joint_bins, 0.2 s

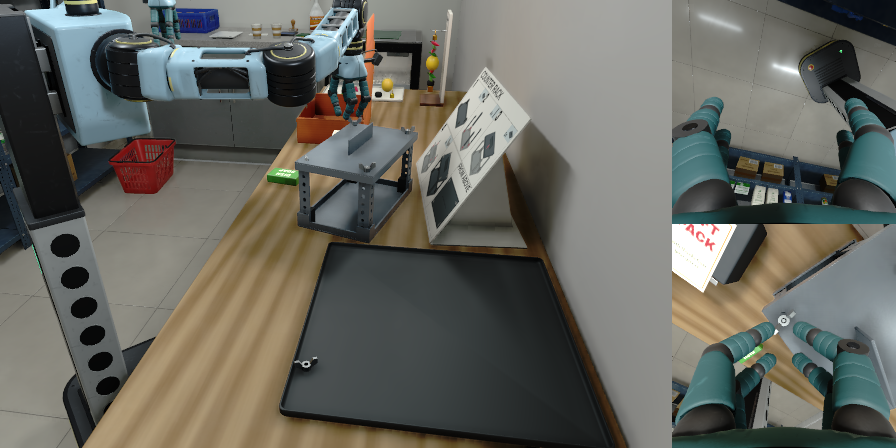R joints 87 45 -73 82 -94 104 -50, 541 -256 1054, 0 0 -100, -7 -100 0, 17, tips 18 -16 131, 19 16 131, -19 16 131, -19 -16 131. L joints 153 74 -116 128 -56 107 -63, 311 271 1173, 0 0 -100, -48 -88 0, 112, tips 19 66 131, 19 -66 131, -19 -66 131, -19 66 131. Torso joints 718. Base. Camera -193 -1187 1404, 52 70 -49, 80 -60 0

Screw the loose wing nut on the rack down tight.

129 129 127 123 128 128 39 38 128 128 128 128 128 128 128 128 128 128 128 128 128 128 128 128 128 128 128 255 128 128 128 128 128 128 128 128 128 128 128 128 128 128 128 128
